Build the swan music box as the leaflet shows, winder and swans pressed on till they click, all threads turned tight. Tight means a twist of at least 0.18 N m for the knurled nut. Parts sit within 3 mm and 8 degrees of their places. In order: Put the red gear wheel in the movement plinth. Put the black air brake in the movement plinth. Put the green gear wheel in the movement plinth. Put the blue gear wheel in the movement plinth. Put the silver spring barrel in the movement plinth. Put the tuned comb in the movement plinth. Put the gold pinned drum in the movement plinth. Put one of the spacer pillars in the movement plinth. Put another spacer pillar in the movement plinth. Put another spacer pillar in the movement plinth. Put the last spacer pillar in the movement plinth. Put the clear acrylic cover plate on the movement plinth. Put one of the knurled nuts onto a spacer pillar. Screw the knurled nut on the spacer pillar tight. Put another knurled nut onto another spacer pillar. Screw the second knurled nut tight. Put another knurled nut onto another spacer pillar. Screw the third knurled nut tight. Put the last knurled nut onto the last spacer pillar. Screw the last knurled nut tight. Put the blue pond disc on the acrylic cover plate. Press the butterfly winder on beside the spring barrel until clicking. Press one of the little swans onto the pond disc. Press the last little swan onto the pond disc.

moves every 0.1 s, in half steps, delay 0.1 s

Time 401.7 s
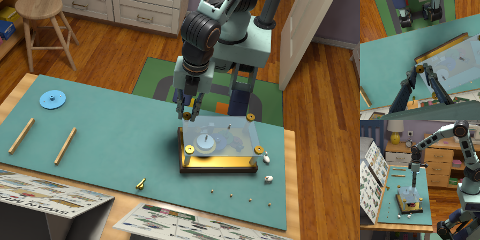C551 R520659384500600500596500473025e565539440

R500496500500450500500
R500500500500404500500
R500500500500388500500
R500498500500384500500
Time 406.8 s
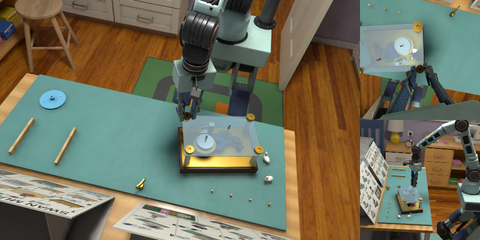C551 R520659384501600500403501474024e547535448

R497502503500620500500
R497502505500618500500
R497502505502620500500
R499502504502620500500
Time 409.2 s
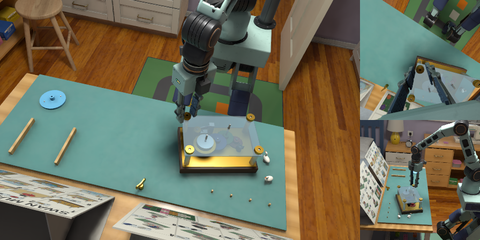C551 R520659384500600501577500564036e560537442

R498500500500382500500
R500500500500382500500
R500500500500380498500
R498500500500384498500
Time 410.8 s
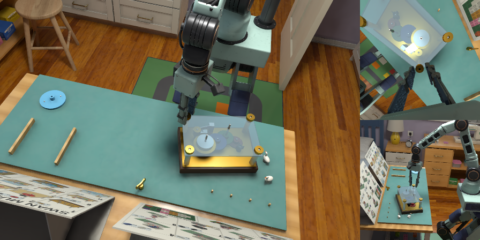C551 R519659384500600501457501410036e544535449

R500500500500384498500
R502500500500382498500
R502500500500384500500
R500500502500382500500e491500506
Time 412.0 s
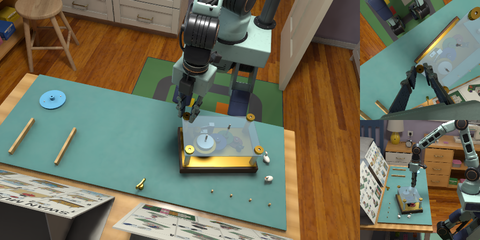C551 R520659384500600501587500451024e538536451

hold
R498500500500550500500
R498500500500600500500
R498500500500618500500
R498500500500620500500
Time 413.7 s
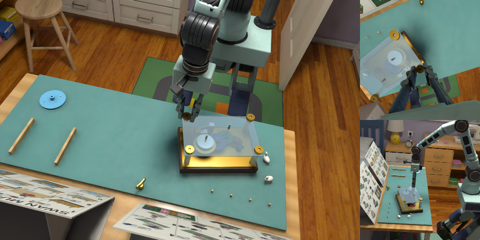C551 R520659384500600500408500540024e550535447

R499500502500618500500
R499500502500620502500
R499500502502620501500
R499500502502618500500
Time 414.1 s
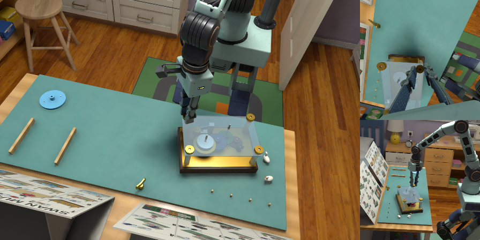C551 R520659384500600500473500596024e554536445

R499500502502620500500
R499500502502618501500
R500500502502620501500
R500500502502616500500
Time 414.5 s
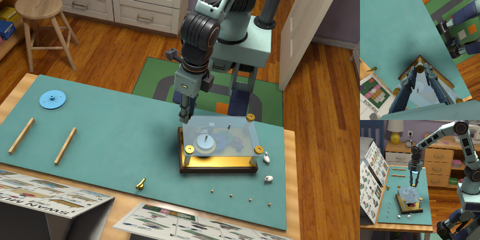C551 R520659384500600500559500581024e558536443

R500500502502616500500e531508484
R500500500502618500500
R500500500502618500500
R500500500500608500512
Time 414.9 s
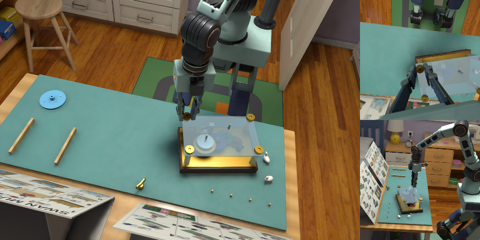C551 R520659384500600500600500505024e564538440

R500500500500566502500
R500500500502512500500
R500500500500450500500
R498500500500404500500
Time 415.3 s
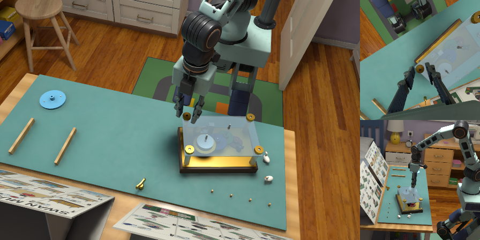C551 R520659384500600500590500456036e567539438

R500500502500386500500
R500500500500382500500
R500498500500382500500
R500500500500380500500
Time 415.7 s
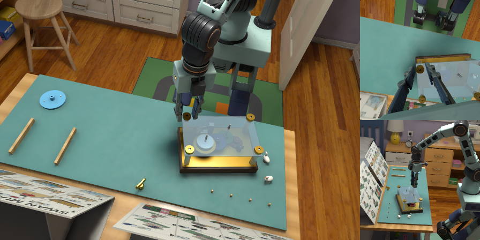C551 R520659384500600501594500535036e562537441

R500500500500384498500
R499500502500386498500
R498500500500382500500
R500500500500382500500
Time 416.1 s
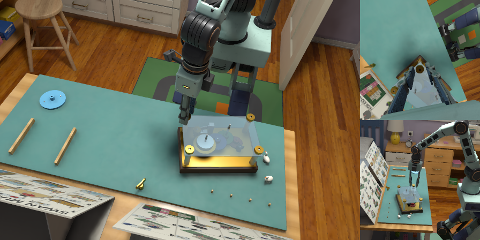C551 R520659384500600501542499591036e557536444

R500500498500380500500
R498500500500380500500
R500500500500384498500
R500500500500384498500
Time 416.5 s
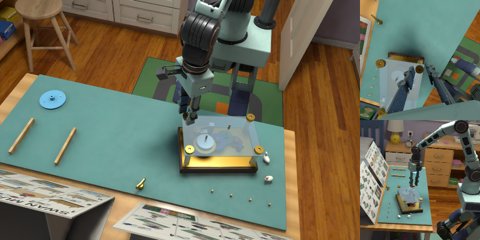C551 R519659384500600501445499584036e552536446

R500500498500384500500
R500500498500382500500
R500500500500382500500
R500500500500384500500
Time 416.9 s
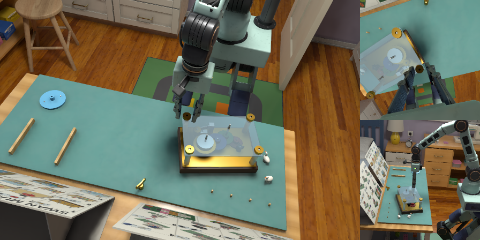C551 R519659384500600501400500510036e549536447

R500500500500384500500
R500500500500380500500
R500500500500382500500
R502500500500382500500
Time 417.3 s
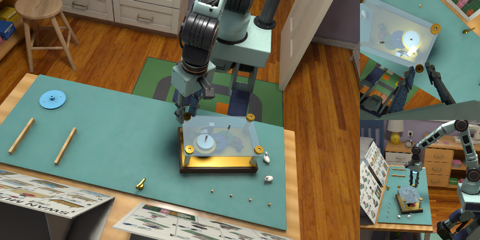C551 R519659384500600501430500429036e545536448

R502500500500384498500
R500500500500382498500
R500500500500384500500
R500500500500382500500
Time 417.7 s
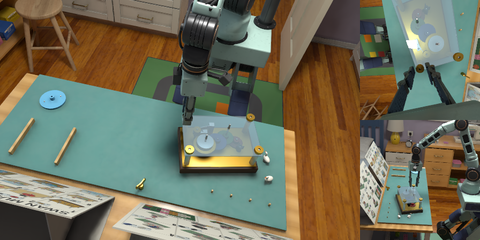C551 R519659384500600500511500401036e541536450

R500500500500384500500
R500500500500392500464
R500500500500436500500
R500500500
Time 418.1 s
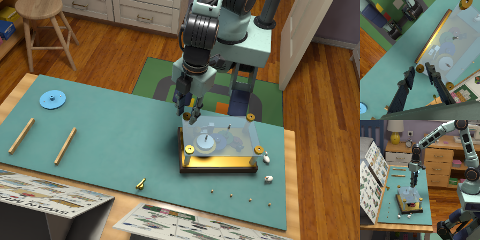C551 R520659384500600501583501444036e537536451

hold
hold
R500500502500502500500
hold
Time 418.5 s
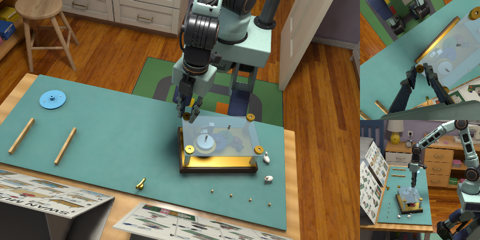C551 R520659384500600501588500452025e537536451

hold
R498500500500550500500
R498500500500600500500
R498500500500618500500
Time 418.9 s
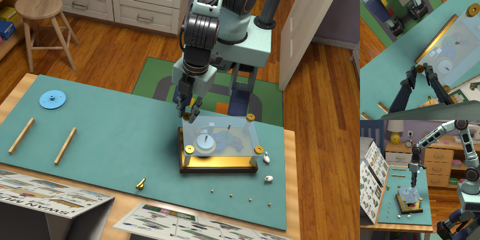C551 R520659384500600501579500439024e538536451

R498500500500618500500
R498500500500616500500
R498500500500616500500
R498500500500620502500
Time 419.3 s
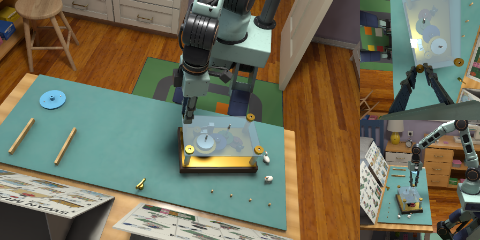C551 R520659384501600501503500400024e541536450

R498500500500620502500
R498500500500618500500
R498500500500618500500
R498500500500618500500
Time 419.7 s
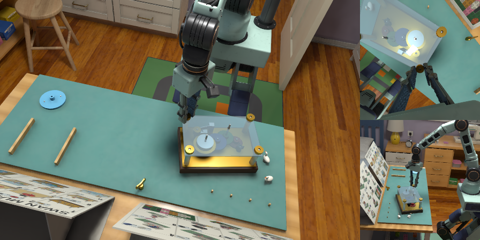C551 R520659384500600500431500427024e545536449

R496500501502618500500
R496500501502618500500
R496500501500618500500
R496500501500618502500
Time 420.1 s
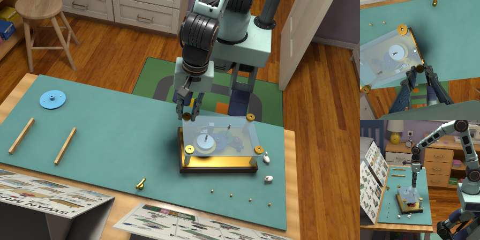C551 R520660384501600500402501519024e548536447

R496500501502616501500e524502490
R497500503500616500500
R499500502500618502500
R499500502502620501500
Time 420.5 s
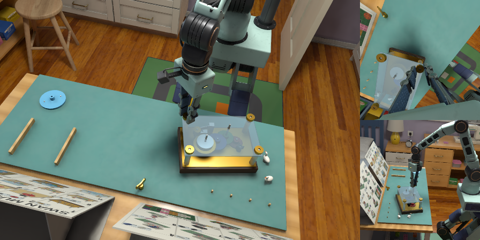C551 R520660384501600500452500588024e553536445

R499500502502618500500
R499500502502616500500
R499500502502616501500
R499500502502620501500
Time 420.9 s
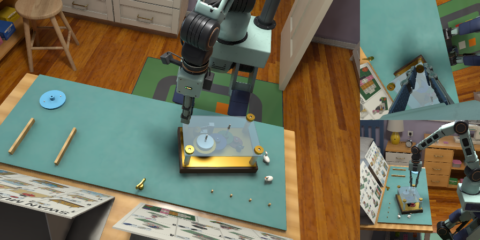C551 R520660384501600500538500592024e557536444

R499500502502618500500
R499500502502618500500
R500500502502618500500
R500500500502616500500
